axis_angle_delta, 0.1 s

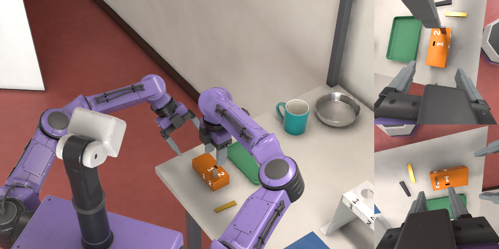R 577 -92 139, 1 0 -100, 61 79 0, 49. L 636 7 103, -7 -58 -81, -75 57 -34, 86. Camera -608 -474 1472, 67 26 -70, 34 -94 -3

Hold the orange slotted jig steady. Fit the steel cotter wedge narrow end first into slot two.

done
